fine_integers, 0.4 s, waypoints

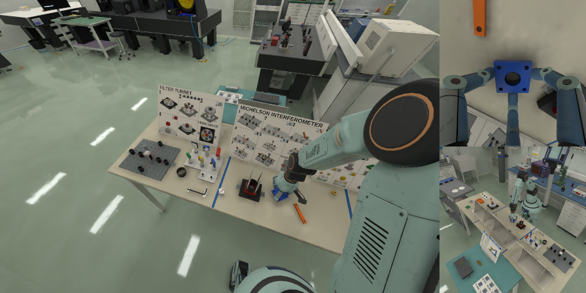R 392 53 14, 0 0 -100, -18 98 0, 51, tips 0 -38 146, 32 20 146, -21 12 145. Base. Camera 42 235 699, 59 20 -78, 33 -95 0
39236,5328,1419,-2803,31263,-1,5125,0,-3842,14626,3212,2032,14616,-2103,1248,14540,0,0,0

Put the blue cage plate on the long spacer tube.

39125,5494,11668,-2805,31259,2,3625,0,-2836,14346,2012,930,14216,-1402,747,14140,-5,33,0
